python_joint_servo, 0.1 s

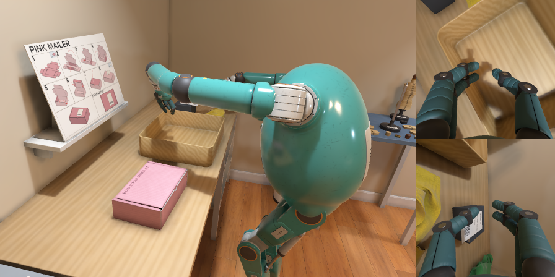R joints 38 73 -27 82 125 -31 -48, 628 -374 165, 74 54 -41, 40 13 91, 24, tips 0 -21 145, 12 20 146, -12 20 147. L joints 98 27 -71 46 110 -73 16, 618 -27 165, -2 -47 -88, -95 29 -14, 22, tips 0 20 146, 12 -19 147, -12 -19 147. Torso joints 462. Base. Camera -84 1020 635, 38 -82 -44, -89 -45 7
right.servo_j([0.662, 1.270, -0.463, 1.437, 2.178, -0.537, -0.838])
right.gripper.move(0.024)
right.move_thumb(0.000, -0.021, 0.145)
right.move_index(0.012, 0.020, 0.146)
right.move_middle(-0.012, 0.020, 0.147)
left.servo_j([1.709, 0.475, -1.231, 0.804, 1.912, -1.272, 0.287])
left.gripper.move(0.022)
left.move_thumb(0.000, 0.020, 0.146)
left.move_index(0.012, -0.019, 0.147)
left.move_middle(-0.012, -0.019, 0.147)
torso.move(0.462)
base.move(0.000, 0.000, 0.000)

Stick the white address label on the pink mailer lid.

right.servo_j([0.662, 1.272, -0.465, 1.440, 2.176, -0.534, -0.836])
right.move_index(0.012, 0.020, 0.147)
right.move_middle(-0.012, 0.020, 0.146)
left.servo_j([1.707, 0.478, -1.230, 0.809, 1.913, -1.271, 0.287])
left.move_thumb(0.000, 0.021, 0.146)
base.move(0.008, -0.021, -0.016)
